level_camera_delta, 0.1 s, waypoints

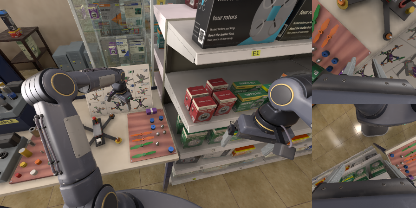R 275 396 199, 0 100 0, -97 0 23, 110. L -178 586 554, 5 100 6, -78 0 62, 46. Base. Camera 701, 0 72 70, 100 0 0

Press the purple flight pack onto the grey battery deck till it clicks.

R500500500 L590520530497537503500 B501500500
